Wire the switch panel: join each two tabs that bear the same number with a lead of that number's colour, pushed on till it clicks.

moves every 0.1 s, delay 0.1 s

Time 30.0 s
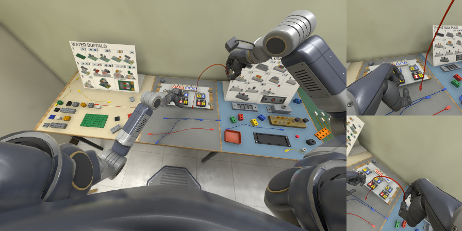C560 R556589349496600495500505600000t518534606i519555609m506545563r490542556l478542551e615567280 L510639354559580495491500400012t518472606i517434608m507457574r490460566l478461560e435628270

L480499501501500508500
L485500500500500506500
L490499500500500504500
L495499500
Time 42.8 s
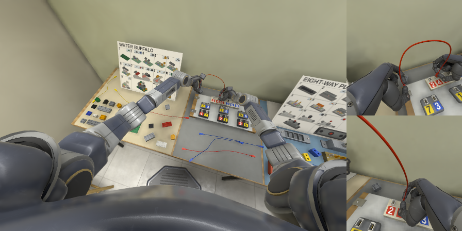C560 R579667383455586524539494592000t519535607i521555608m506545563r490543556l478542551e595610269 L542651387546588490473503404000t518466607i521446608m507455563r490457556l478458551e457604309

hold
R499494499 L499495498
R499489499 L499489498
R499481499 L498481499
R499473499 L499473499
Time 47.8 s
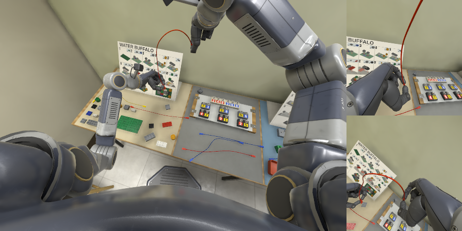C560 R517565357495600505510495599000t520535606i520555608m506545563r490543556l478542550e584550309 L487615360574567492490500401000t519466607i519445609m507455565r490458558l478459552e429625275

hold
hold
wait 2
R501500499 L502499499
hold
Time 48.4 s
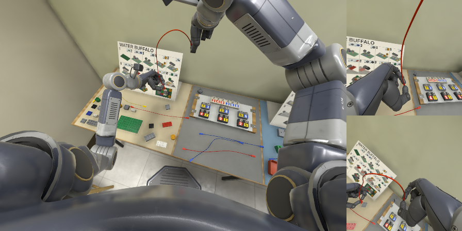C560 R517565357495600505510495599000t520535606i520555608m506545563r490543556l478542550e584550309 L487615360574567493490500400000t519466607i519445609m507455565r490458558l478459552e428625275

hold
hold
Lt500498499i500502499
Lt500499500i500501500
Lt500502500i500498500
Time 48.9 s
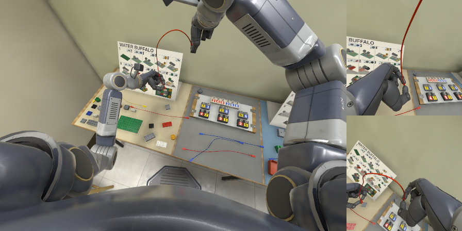C560 R517565358495600505510495599000t520535606i520555608m506545563r490543556l478542550e585550309 L488615360574567493490500400000t519466607i519445609m507455565r490458558l478459552e428625275

Lt500503500i500497500
Lt500505500i500494500
Lt499508501i498489499m500501504r500502503l500500502
Lt499505500m500501507r500501505l500501503
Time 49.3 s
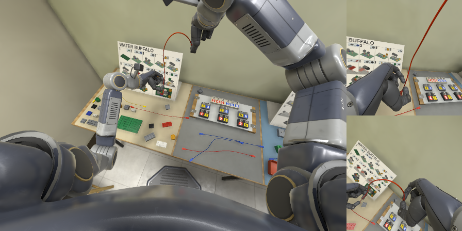C560 R517565358495600505510495599000t520535606i520555608m506545563r490543556l478542550e585550309 L488615360574567493490500400006t519469607i519441609m507455565r490458558l478459552e428625275

Lm500501507r500500504
Lm500500505r500499503
Lt500499499r500500502l500500502
L498500499m500500502r500501503
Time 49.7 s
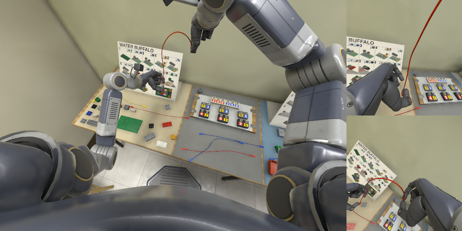C560 R517565358495600505510495599000t520535606i520555608m506545563r490543556l478542550e585550309 L488615360574567493490500400013t518473607i517433608m507457573r490459564l478460556e428625275

Rt500507497 L495500499501500502500r500500502
L490499500501500504500r500500502l500500502
L485498500501500506500
L480499501501500508500
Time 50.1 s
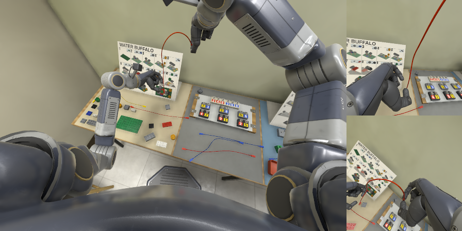C560 R517565358495600505510495599000t519535606i520555608m506545563r490543556l478542550e585550309 L483615361570571493490500400012t518472606i517433608m507457574r490459566l478460558e427625276

L476499501501500509500l501500501
L474499501501500510500
L474499501501500510500l501501501
R501499498 L476499501500500510500
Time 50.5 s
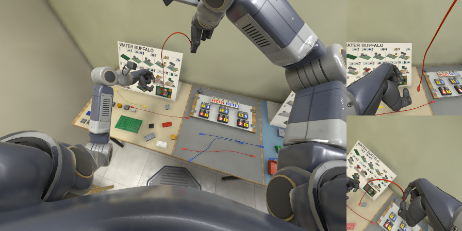C560 R517565358495600505510495599000t519535606i520555608m506545563r490543556l478542550e585550309 L473615362561579495490501400012t518472606i517433608m507457574r490459567l479460559e424623277

L478499501500500509500
L483499501501501507500
L489500500501501504500
L494500500500500502500e494497502
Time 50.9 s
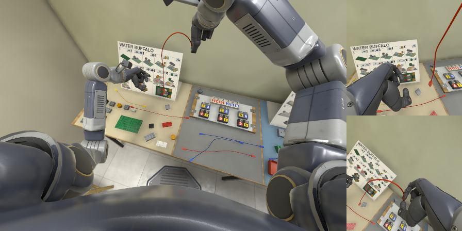C560 R517565357495600505510495599000t519535606i520555608m506545563r490543556l478542550e585550309 L464616363551586495490500401012t518472606i517433608m507457574r490459567l479461560e420621279

L498499499
hold
hold
hold
L507503498500501500500
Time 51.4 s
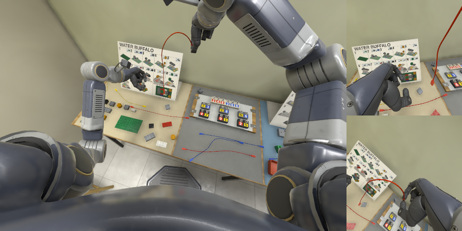C560 R517565357495600505510495599000t519535606i520555608m506545563r490543556l478542550e585550309 L463616363550586495490500401012t518472606i517433608m507457574r490459567l479461560e419620280

L514508497499502500500
L524514494498503499500
L532517493497503499500
L535515493498503499500
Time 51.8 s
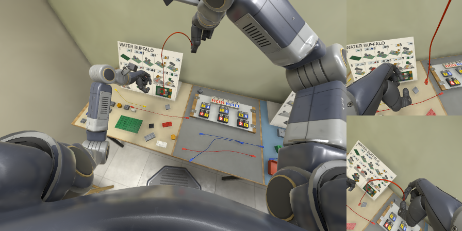C560 R517565357495600505510495599000t519535606i520555608m506545563r490543556l478542550e585550309 L473621361551586490486497401012t518472606i517433608m507457574r490459567l479461560e423622279

L534510493498502499500
L529505494499501499500
L522501495
L515499497
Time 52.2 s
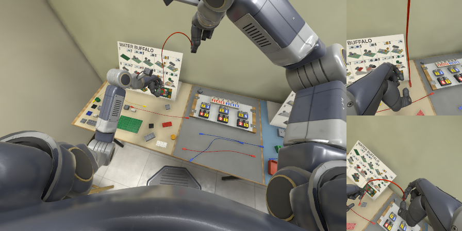C560 R517565357495600505510495599000t519535606i520555608m506545563r490543556l478542550e585550309 L485624358552585488484495401012t518472606i517433608m507457574r490459567l479461560e427623279

L509499498
hold
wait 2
L500499498
Lt500496500i501504500
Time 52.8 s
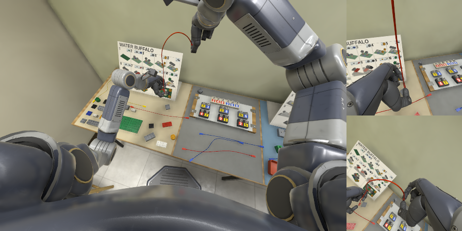C560 R517565357495600505510495599000t519535606i520555608m506545563r490543556l478542550e585550309 L488624358552585488484496401012t518472606i517433608m507457574r490459567l479461560e427623280

Li501505500
Lt500496500i501505500
Li500505500
Li500505500
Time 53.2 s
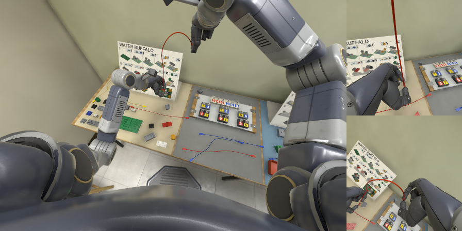C560 R517565357495600505510495599000t519535606i520555608m506545563r490543556l478542550e585550309 L488624358552585488484496401007t518469606i518437608m507457574r490459567l479461560e427623280

Lt499499500i500505500
Lt500498500i501505500
Lt500497500i501505500
Lt500496500i501505500
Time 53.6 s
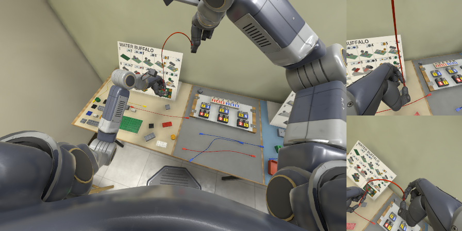C560 R517565357495600505510495599000t519535606i520555608m506545563r490543556l478542550e585550309 L488624358552585488484496401001t517467606i519444608m507457574r490459567l479461560e427623280

Lt500500499i500501499r500500499
Lt500497498i500503497m500500498r500500497l500500498
Lt501496497i501504496m500500497
Lt501495498m500500497r500500497l501500497
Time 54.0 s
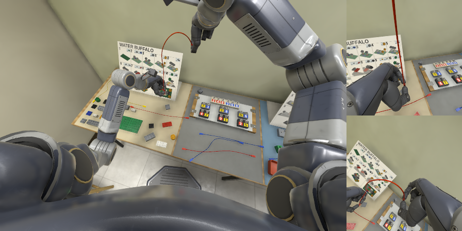C560 R517565357495600505510495599000t519535606i520555608m506545563r490543556l478542550e585550309 L488624358552585488484496401001t517466606i519445608m507457574r490459566l479461559e427623280

Li501505498m500500497r500500497l501499497
Lm500500497r500500497
Lm500500497r500500497l500500498
Lm500500497r500500497l500500498
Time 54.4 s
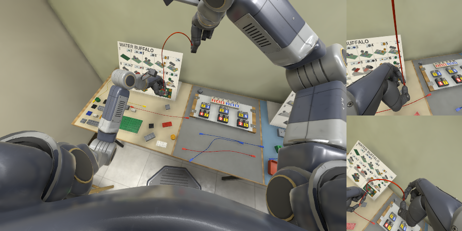C560 R517565357495600505510495599000t519535606i520555608m506545563r490543556l478542550e585550309 L488624358552585488484496401000t518465606i519445608m507457570r490459562l479460555e427623280

R501500499 L501499499t501495498i501506497m500500497l500500498
R504504500 L504500501500500501500t500493497i501508496m500500497r500499497l500499498
R509510502500501502500 L508500503m500500497l500499498
R517518506501502504500 L515500506501500500500t501491496i502509495
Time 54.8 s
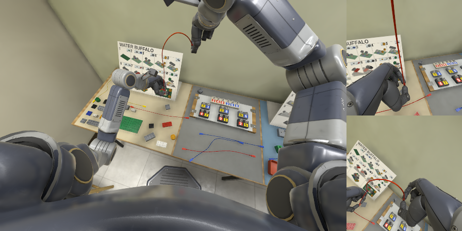C560 R518566358495600505510495599000t519535606i520555608m506545563r490543556l478542550e585551308 L488624358551585488484495401000t518466606i519445608m507456566r490459559l479460553e427623280

R524525509502502505500e524523486 L520500510502501500500m500499498r499499498l500499499e500493515
R530531510502503506500e528529481 L526500513l500499499
R534536512502503507500e528534477 L529500514502501501500
R536538513502503507500 L530500514503501501500
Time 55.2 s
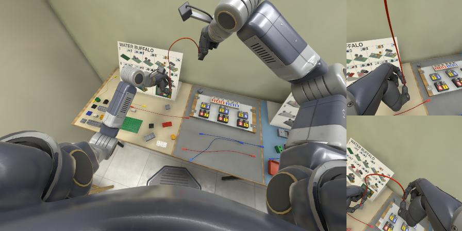C560 R529579362487599508515494599000t519535606i520555608m506545563r490543556l478542550e598565300 L498625364551585488483497402000t518465606i520445609m507456563r490458556l478458551e429619289

R536538512502504507500 L529500515503501500500
R535538512502504508500 L529500515503501500500
R534538513502503508500 L529500515502501500500
R534538513502504507500e510530471 L529500515502502500500
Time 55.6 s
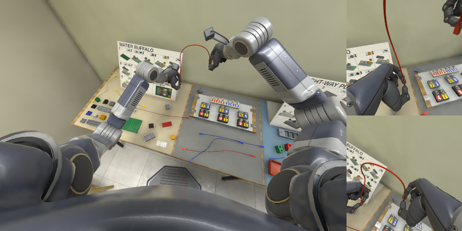C560 R544595369476596511521494598000t519535606i520555608m506545563r490543556l478542550e606581287 L511625371550586490480500402000t518465606i520445609m507455563r490458556l478458551e434615297

R534538513502504507500e507526473 L529500515503502500500
R535538513502504507500e503526474 L529500515503501500500
R535538512502504507500e499525478 L528500515503501500500
R534538512502504507500e497522481 L528500515
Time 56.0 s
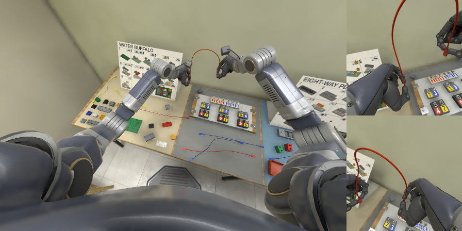C560 R557611374468593515526494596000t519535606i520555608m506545563r490543556l478542550e608590278 L523625377549587492478503402000t518465606i520445609m507455563r490458556l478458551e439610303

R533538513502503507500e496519485 L528501514502501500500
R532538512502503506500e494516489 L527502514503501500500
R529538510502504505500e493514492 L524505512
R522537508502503504500e492512496 L518510509502501500500
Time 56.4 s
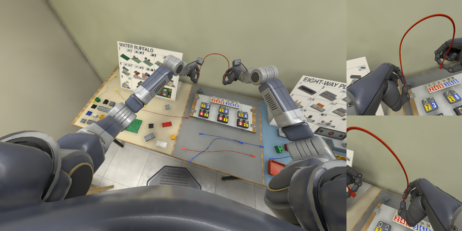C560 R574630381458589520532495594000t519535606i520555608m506545563r490543556l478542550e605600269 L537627385549587494476506403000t518465606i520445609m507455563r490458556l478458551e450603311

R514537505502502503500e491512499 L511516506
R506536502501501502500e490511500 L505523503
R501536500e490510502 L501527500
R499537499e489510503 L499530498
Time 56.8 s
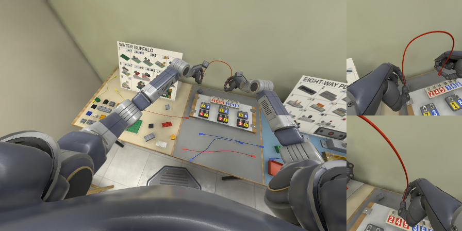C560 R579645383455586522535494594000t519535606i520555608m506545563r490543556l478542550e602604268 L542633387548587494475507403000t518465606i520445609m507455563r490458556l478458551e453602311

R499536499e489509503 L498530498
R499532499e490507504 L499526499
R499527499 L499522499
R499519499 L499516499
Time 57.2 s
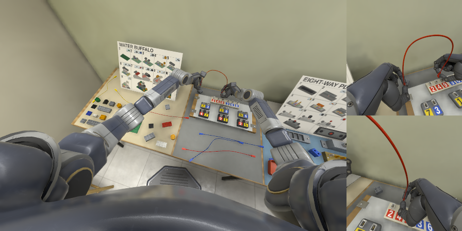C560 R579661383455586522535494594000t519535606i520555608m506545563r490543556l478542550e598608269 L542646387548587494475507403000t518465606i520445609m507455563r490458556l478458551e454605308

R499511499 L499510499
R499504499
R499500499 L499500498
hold
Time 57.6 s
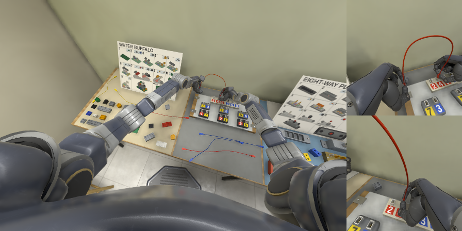C560 R579667383455586522535494594000t519535606i520555608m506545563r490543556l478542550e596610270 L542652387548587494475507403000t518465606i520445609m507455563r490458556l478458551e456606307

hold
Lt502492496m500499499r500499500
hold
R498498499 L498498499
L497498499
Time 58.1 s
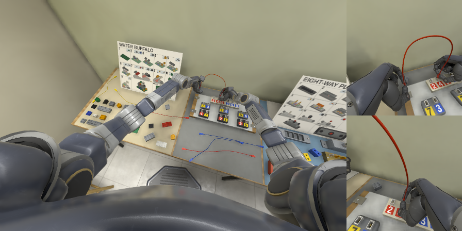C560 R579667383455586522535494594000t519535606i520555608m506545563r490543556l478542550e596610270 L542652387548587494475507403000t518465606i520445609m507455563r490458556l478458551e455606307

R498498499
hold
hold
hold
R499500499499498497500
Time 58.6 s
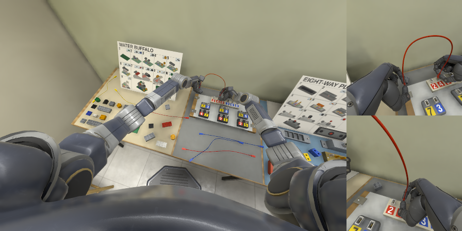C560 R579667383455586522535494594000t519535606i520555608m506545563r490543556l478542550e596610270 L541651387548587494475507403000t518465606i520445609m507454562r490457556l478458551e455606307

R499501500498496495500
R499502500498497497500
R498502499
R498502498
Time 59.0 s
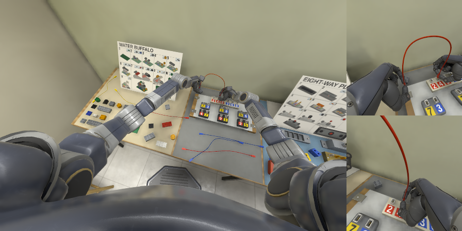C560 R579668383458589518531495595000t519535606i520555608m506545563r490543556l478542550e596608272 L541651387548587494475507403000t518465606i520445609m507454562r490457556l478458551e455606307

R499502498
hold
hold
hold
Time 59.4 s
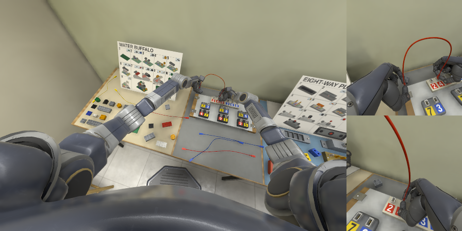C560 R579669383458589518531495595000t519535606i520555608m506545563r490543556l478542550e595609272 L541651387548587494475508403000t518465606i520445609m507454562r490457556l478458551e455606308

hold
R499502499t500510495i501490493l500500501
R499506498t501515492i502485490
R498508498t501516491i503484489
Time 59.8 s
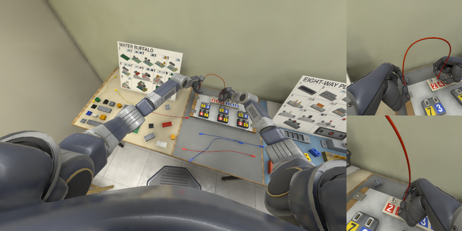C560 R579669383458589519531495595000t519534606i519555608m506545563r490543556l478542551e595609272 L541651387548587494475508403000t518465606i520445609m507454562r490457556l478458551e455606308

R499509497l501500500
R499511496
R498513496
R498512496
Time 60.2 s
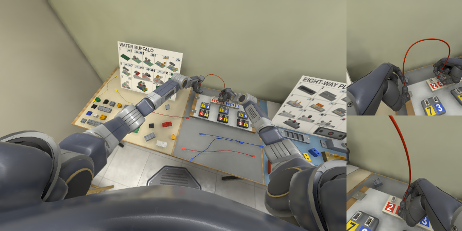C560 R579671384458588519531494595000t520534606i519555608m506545563r490543556l478542551e595609273 L541651388548587495475508403000t518465606i520445609m507454562r490457556l478458551e456606308

hold
hold
R498512495
R498514495
hold
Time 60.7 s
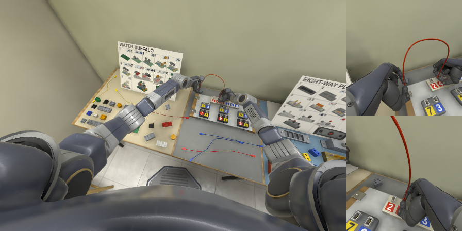C560 R579671384458588520531494595000t521534605i519555608m506545563r490543556l478542551e595610273 L542651388548587495475508403000t518465606i520445609m507454562r490457556l478458551e456606308

hold
hold
R498507497t499514493i503486492
R499502498t499510496i502490495
R498501497t500504498i501496498
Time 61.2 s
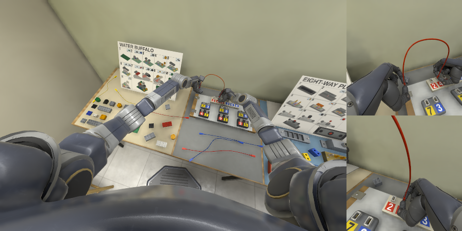C560 R579671384458589519531495595000t521534606i519555607m506545563r490543556l478542551e594609273 L541651388548587494475508403000t518465606i520445609m507454562r490457556l478458551e456606308

R498501496t500499500i500501500 Lt502492497i500509494
R498499496t500498501i499502500
R499495496500500500500t500496501i499503500e504497500
R501489497501501501500t500495500i499503499 L499499498
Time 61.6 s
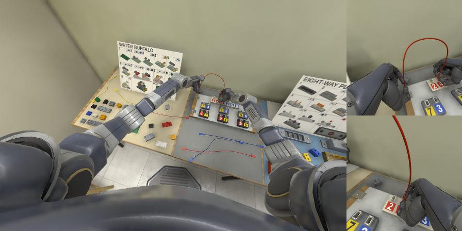C560 R579670382458589518531495595004t521532606i518558608m506545563r490543556l478542551e595609271 L541651387548587494475507403001t519466607i519445608m507455562r490457556l478458551e455606307

R502483498t499491500i499512499m500499504r500498503l501498502
R502479498501502502500t497490501i498515500m500499507r500499503l500499503
R502475499501502502500t497499500i499505500m500499508r500498507l501498506
R503471499501501502500t497494500i499507500m500500506l500499504
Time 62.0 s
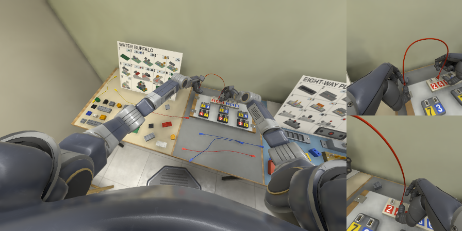C560 R580663382456587521534495594019t519523607i517570607m506543568r490542559l478541553e597609269 L541651387548587494475508403001t519466607i519445608m507455562r490457556l478458551e455606307

R503469498501501501500t497490504i498511505m500500504r500500504
R503465497t497490504m500500503r500500502l500500502e511490498
R503463497t498492504r500500502e513487499
R504462497t499497501e512487500 L499499498
